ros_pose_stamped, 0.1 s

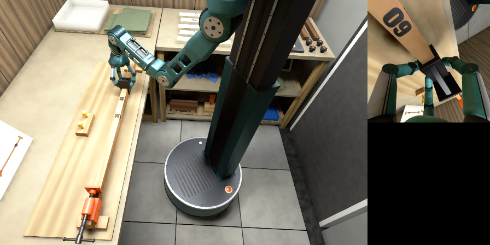R 352 -326 69, 9 37 -92, -5 93 37, 42, tips 0 -24 149, 34 20 153, -20 12 149. Base. Camera 469 527 843, -29 -53 -79, -90 43 5
pose: {position: {x: 0.3515, y: -0.3256, z: 0.0686}, orientation: {x: -0.017, y: 0.981, z: 0.190, w: 0.048}}
gripper: {position: 0.0415}
thumb: {thumb_x: 0.0000, thumb_y: -0.0245, thumb_z: 0.1494}
index: {index_x: 0.0341, index_y: 0.0197, index_z: 0.1533}
middle: {middle_x: -0.0202, middle_y: 0.0117, middle_z: 0.1493}
base: {forward: 0.0000, left: 0.0000, turn_left: 0.000}

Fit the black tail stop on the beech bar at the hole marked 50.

pose: {position: {x: 0.3515, y: -0.3256, z: 0.0686}, orientation: {x: -0.017, y: 0.980, z: 0.190, w: 0.049}}
gripper: {position: 0.0266}
thumb: {thumb_x: 0.0000, thumb_y: -0.0204, thumb_z: 0.1478}
index: {index_x: 0.0099, index_y: 0.0058, index_z: 0.1442}
middle: {middle_x: -0.0124, middle_y: 0.0072, middle_z: 0.1453}
base: {forward: 0.0002, left: 0.0000, turn_left: 0.000}
